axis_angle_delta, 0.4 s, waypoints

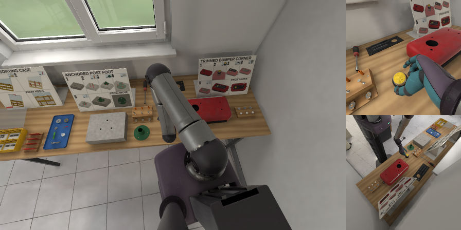R 441 54 66, 57 32 -76, 49 -87 0, 44, tips 15 6 124, 15 86 125, 6 43 74, -10 40 67, -21 39 60. Base. Camera 4 136 955, 45 -13 -88, -28 -96 0

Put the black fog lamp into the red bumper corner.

position: 0.9 0.5 -2.4; rotation: 0.06 0.17 -0.98 0.5; gripper: 4.2; thumb: 0.0 0.2 0.0; index: 0.0 0.0 0.1; middle: 0.0 0.1 0.0; ring: 0.0 0.0 0.0; little: 0.1 0.0 0.0
base: 0.1 0.0 0.0
